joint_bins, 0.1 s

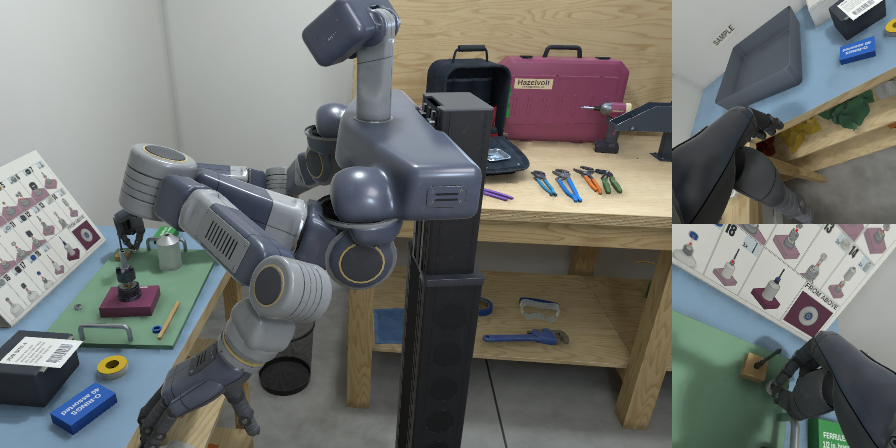R joints 59 62 -70 75 39 -67 30, 604 -412 37, 0 0 -100, 94 -34 0, 0, tips 15 38 123, 17 54 124, 6 44 67, -10 40 60, -21 40 54. L joints -1 110 84 125 -79 -104 -122, 296 406 183, 0 0 -100, -100 0 0, 96, tips 15 12 123, 21 -106 124, 4 -106 125, -13 -107 122, -28 -104 102. Torso joints 561. Base. Camera 180 924 699, -8 -90 -42, -100 9 1

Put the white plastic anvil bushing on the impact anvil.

128 129 129 129 129 126 128 0 128 128 128 128 128 128 128 128 128 128 128 128 128 128 128 128 128 128 128 128 128 128 255 128 128 128 128 128 128 128 128 128 128 128 128 128 128 128 128 128 128 128
